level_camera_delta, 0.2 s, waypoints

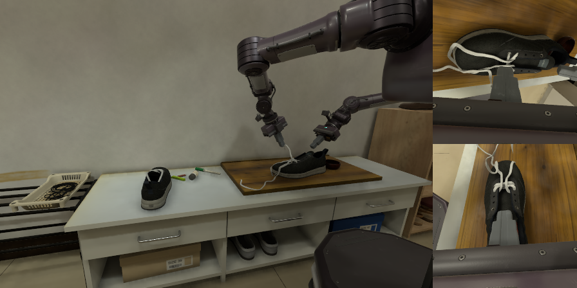R 482 253 976, -71 64 -28, -36 0 93, 0. L 315 239 945, 48 87 7, 80 -47 36, 0. Base. Camera 808, 1 25 97, 100 -2 0

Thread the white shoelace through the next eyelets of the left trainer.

R500500500 L417499492506502505500 B500500500
